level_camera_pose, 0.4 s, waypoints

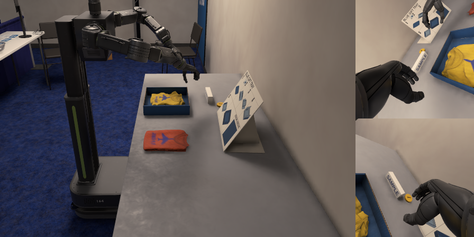R 78 623 1680, 16 98 8, 86 -18 47, 44, tips 12 11 104, 18 68 106, 3 68 106, -11 69 102, -23 70 91. L -18 607 1945, 0 100 0, -90 0 43, 26, tips 12 -20 105, 18 -59 105, 3 -58 105, -11 -59 102, -24 -60 92. Base. Camera 808, 0 46 89, 100 -1 0
R520656670516598508586482547044t500500500i500500500m500500500r500500500l500500500 L496652736500600500410500543026t500500500i500500500m500500500r500500500l500500500 B500500500

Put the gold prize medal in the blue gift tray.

R519655670516598508586482547044t500501500m500499500r500499500 L495652736501600500410501543026r501499500 B556516501
